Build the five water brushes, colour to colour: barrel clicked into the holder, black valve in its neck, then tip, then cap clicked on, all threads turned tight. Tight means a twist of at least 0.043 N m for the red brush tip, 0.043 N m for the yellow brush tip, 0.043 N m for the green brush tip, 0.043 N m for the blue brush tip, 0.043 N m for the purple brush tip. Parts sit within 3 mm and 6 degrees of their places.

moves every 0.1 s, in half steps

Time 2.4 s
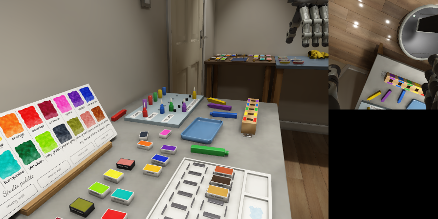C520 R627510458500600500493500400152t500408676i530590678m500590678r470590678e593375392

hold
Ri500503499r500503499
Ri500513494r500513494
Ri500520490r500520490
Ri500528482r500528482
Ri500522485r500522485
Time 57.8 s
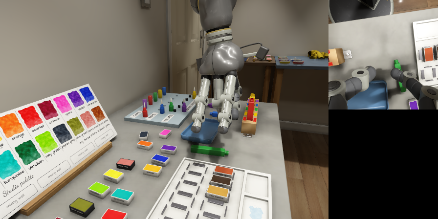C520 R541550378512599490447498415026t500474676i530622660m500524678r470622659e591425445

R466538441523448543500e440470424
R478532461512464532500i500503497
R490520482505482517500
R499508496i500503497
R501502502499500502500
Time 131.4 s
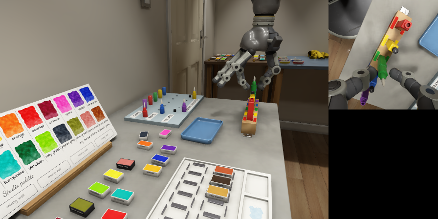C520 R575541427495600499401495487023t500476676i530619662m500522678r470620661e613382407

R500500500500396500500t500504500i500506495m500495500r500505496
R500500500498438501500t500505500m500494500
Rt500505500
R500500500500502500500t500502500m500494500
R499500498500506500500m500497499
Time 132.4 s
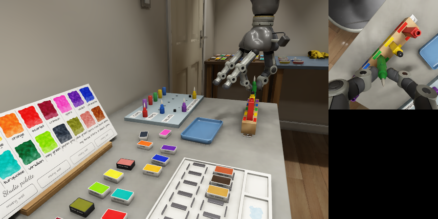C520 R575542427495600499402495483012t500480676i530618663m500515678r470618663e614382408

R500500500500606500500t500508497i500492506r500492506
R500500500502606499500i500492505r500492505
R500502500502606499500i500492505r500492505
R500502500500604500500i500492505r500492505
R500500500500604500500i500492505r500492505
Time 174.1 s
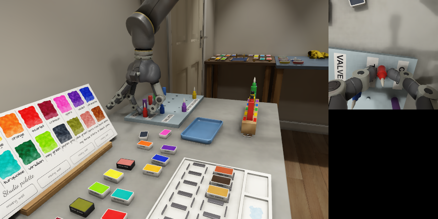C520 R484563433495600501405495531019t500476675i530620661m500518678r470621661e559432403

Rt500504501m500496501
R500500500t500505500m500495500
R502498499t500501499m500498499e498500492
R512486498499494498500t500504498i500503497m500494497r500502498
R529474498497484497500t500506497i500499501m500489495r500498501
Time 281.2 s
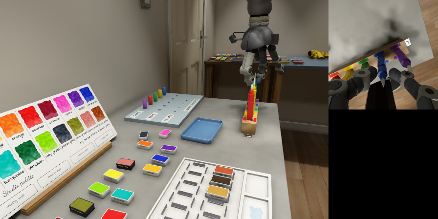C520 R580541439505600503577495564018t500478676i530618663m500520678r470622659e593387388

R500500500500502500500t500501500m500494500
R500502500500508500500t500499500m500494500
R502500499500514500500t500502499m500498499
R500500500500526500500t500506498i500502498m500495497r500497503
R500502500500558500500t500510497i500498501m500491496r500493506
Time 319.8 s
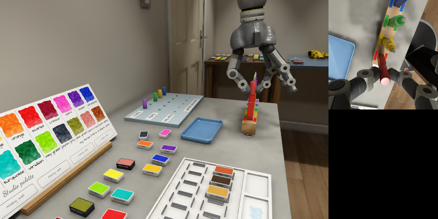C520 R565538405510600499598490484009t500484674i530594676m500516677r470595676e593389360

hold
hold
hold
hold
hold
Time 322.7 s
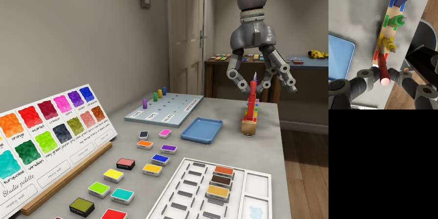C520 R565538405510600498598490484009t500484674i530594676m500516677r470595676e592389360

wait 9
R500498500
R500496500t500523489m500465481
R500496500500498500500t500508497m500487495
R500498500500496500500t500499500m500501500
Rt500498500m500501500
R500498500500502500500t500497500m500502500
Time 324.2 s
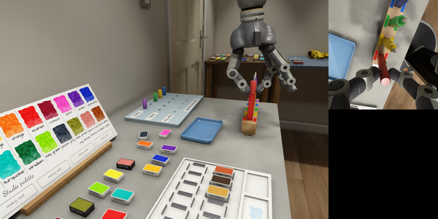C520 R565538405510600499598490485013t500482675i530594676m500519678r470595676e593389360

R502488499t500496500m500503500
R502476499501502502500t500494500i500514493m500504499r500514492
R504466501501500504500i500517491m500504500r500517490
R504462501501500504500t500496501i500517490r500517490
R504466499501500504500i500516489r500516489
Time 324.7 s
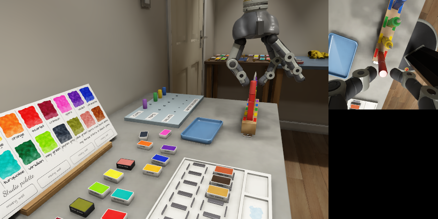C520 R566531405507600499598493484024t500476675i530609669m500523678r470610668e601384360

R502474499501500504500i500514490r500513490
R500484500i500511492r500509492
Ri500506495r500505495
R500500500
Rt500504500m500496500
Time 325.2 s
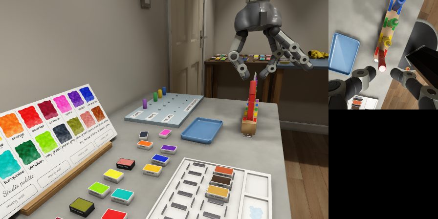C520 R566527405505600500599495484025t500475676i530623658m500523678r470623658e606382360

Rt500505500r500501499
Rt500505500m500495500
Rt500505500m500495500
Rt500505500m500495500
Rt500505500m500495500
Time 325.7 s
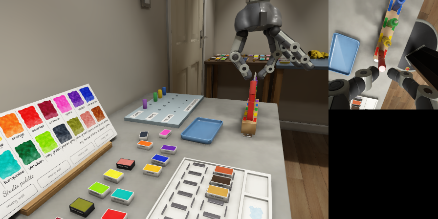C520 R566527405505600500599495484013t500481676i530623659m500517678r470624657e606382360

Rt500505500m500495500
Rt500505500m500495500
Rt500505500m500495500
Rt500505500m500495500
R500502500t500502500m500498500
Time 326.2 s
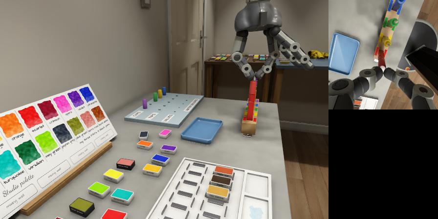C520 R566527405505600500599495484000t500488676i530623659m500510678r470624657e606382360

R500508500t500508497i500500499m500488495r500498502
R500514500t500519491i500497502m500472485r500496503
R500518500t500528483i500494505m500459472r500494505
R500520500t500530482i500492506m500458470r500492506
R500524500i500494505m500458470r500492506
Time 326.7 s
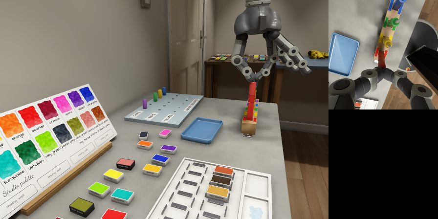C520 R566529405505600500599495484000t500491674i530614666m500507676r470619661e603383360

R502528499i500495503m500458472r500492506
R504528499r500492505
R504528499i500499501r500492505
Ri500494503r500492505
Rr500494504
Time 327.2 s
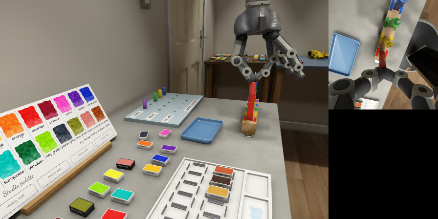C520 R566530405505600500599495484000t500492674i530608670m500507675r470607669e603383361

R504526499i500496502r500494504
R504514499i500495502r500493504
R504504499t500527484i500495502m500458473
R502502499499498498500t500518490i500502499m500470483r500503498
Rt500498498i500516490m500495496r500517490
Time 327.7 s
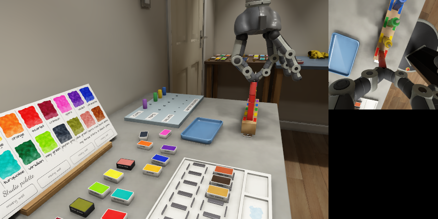C520 R566529405506600499599494485000t500491674i530599674m500507676r470599674e604383361

R500504500500500500500t500485502m500514502r500518489
R499502502t500484502i500516489m500516503r500516489
R492490509502502499500t500487502i500513490m500516503r500512490
R478480517502500501500i500510492m500514503
R448480536505498503500m500505501r500505496
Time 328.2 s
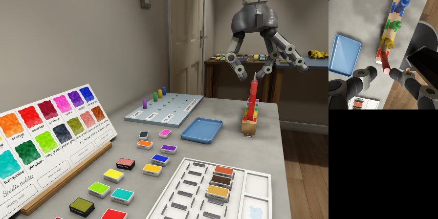C520 R563527407505600500599495484024t500476676i530622659m500523678r470623658e603383360

R425484556507498502500t500498500m500502500
R415488565509498502500
R414488568509498502500
R416490569507498502500t500499500
R417494571506496500500
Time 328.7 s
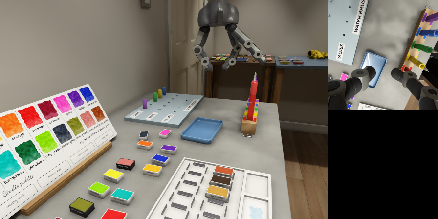C520 R541523425504600507599497486028t500474676i530625657m500525678r470625657e588392362

R417500571506496500500
R417504573506496500500
R422508574504494501500
R425514577502494499500
R425522579502494499500
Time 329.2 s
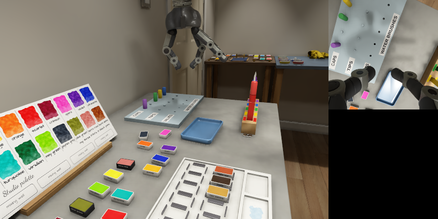C520 R519525445506599511599495491028t500473676i530625657m500525678r470625657e570407372

R430528579500496500500
R436534580498496501500
R444542584498494501500
R451550586496496501500
R459556585492496502500
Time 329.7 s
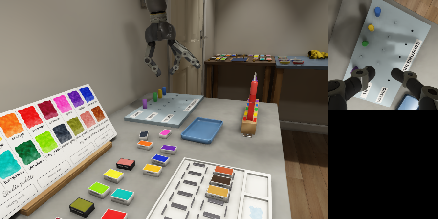C520 R502536468508599509600492495028t500473676i530625657m500525678r470625657e558430394

R471560586490496503500
R481560583491498505500
R489550568491500505500
R497538551493500506500
R500520527495500506500
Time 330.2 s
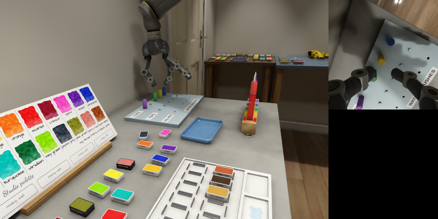C520 R497550487507600501600493497028t500473676i530625657m500525678r470625657e559454419

R500506508
hold
R500498500
hold
hold
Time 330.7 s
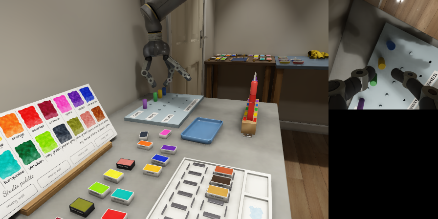C520 R497551488506600500600494497028t500473676i530625657m500525678r470625657e559454420

R500512500
R500524500
R501532502
R501532502t500503500m500496500
R502526499t500508498i500498502m500489497r500498502
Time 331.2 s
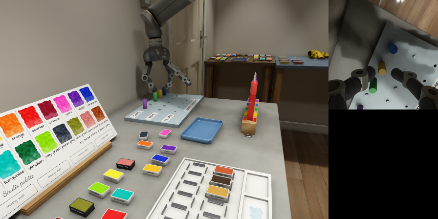C520 R497557488506600500600494497027t500474676i530625657m500524678r470625657e559459421

R500516500t500503500i500501500m500497500r500501500
Rt500509497i500498502m500488496r500498502
Rt500499501i500500499m500503502r500500499
hold
R499500498t500497501i500503497m500505502r500503497
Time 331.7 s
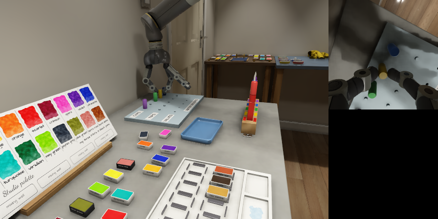C520 R497559488506600500600494497017t500478675i530621660m500519678r470621660e559460422

Ri500503497r500503497
Rt500499500i500503497m500501500r500503497
Rt500505500i500504496m500495500r500504496
hold
Rm500495500
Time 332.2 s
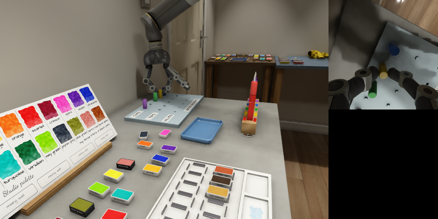C520 R497559488506600500600494497014t500480676i530620661m500518678r470620661e559460421

Rt500502500m500498500
R502490501501502502500t500511495i500503497m500482492r500503497
R507472502501504502500t500522489i500499500m500465481r500499500
R526452503500510500500t500531483i500496503m500454470r500496503
R554438505500520500500i500494504m500455472r500494504
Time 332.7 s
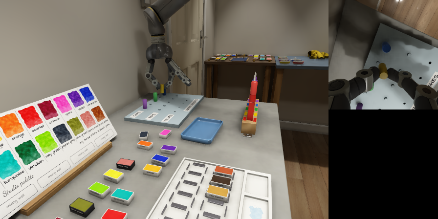C520 R501552489505600500600495491009t500483675i530613666m500515677r470614666e559453419

R574434495500524500500i500496503r500496503
R582436473498520499500t500529485i500498502m500455472r500498502
R579444451496516499500
R574452434495512497500i500500499r500500499
R569460425e519422432
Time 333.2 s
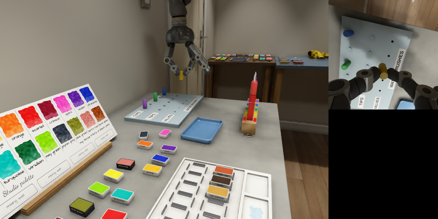C520 R522537477503600497597496475009t500483674i530608670m500515677r470608670e564424406

R566464420497502497500i500497502r500497502
R562468415495500497500i500492504r500492504
R562470413496498495500
R561474411497494497500i500495502r500495503
R561476411499492496500i500495502r500495502
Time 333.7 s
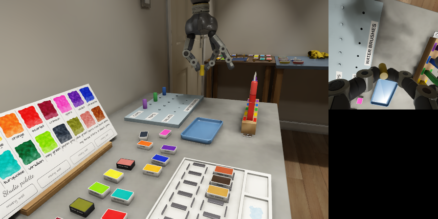C520 R539529453504600495597495477009t500483674i530600674m500515677r470601674e574404388

R563476412499490496500i500494502r500495502
R563478412499490498500r500497501
R566482413501488498500r500497501
R568484415501486498500
R571486418502486499500
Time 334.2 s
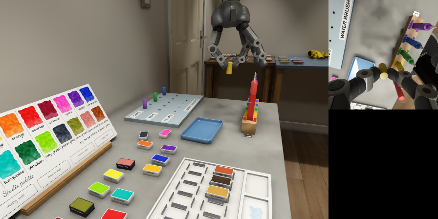C520 R558523429505600497599495488009t500483674i530594676m500515677r470595676e593387374

R577490423504486499500
R568496436504488499500
R547504455504490499500
R524508476501494498500
R508506491
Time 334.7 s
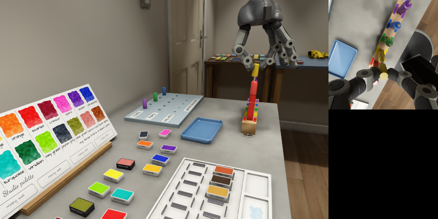C520 R571524416505600500600495497009t500483674i530594676m500515677r470594676e610378369

hold
R501498502
hold
hold
R498514501501500496500
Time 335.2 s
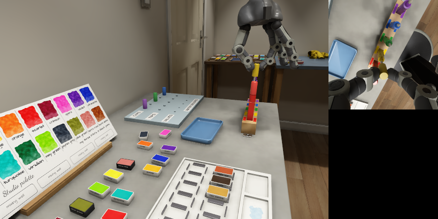C520 R571524416506600500600494497009t500483674i530594676m500515677r470594676e610379369

R496528499500500494500
R496536499
R500536500499500498500
R502530501
R500522500
